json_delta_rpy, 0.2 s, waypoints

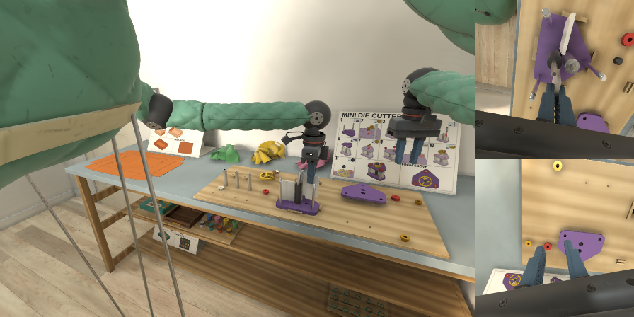R 687 -567 191, 0 0 -100, -31 95 0, 30. L 625 -311 116, 0 0 -100, 100 -4 0, 4. Base. Camera -77 -389 458, 84 41 -36, 42 -91 -5

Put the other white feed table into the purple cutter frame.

{"right": {"position": {"x": 0.0, "y": -0.1, "z": 0.2}, "rotation": {"roll": -0.1, "pitch": -0.1, "yaw": 0.0}}, "left": {"position": {"x": 0.5, "y": 0.4, "z": -22.8}, "rotation": {"roll": -0.1, "pitch": 0.0, "yaw": 0.6}, "grip": 0.00}, "base": {"forward": 0.1, "left": 0.5, "turn_left": 0.0}}
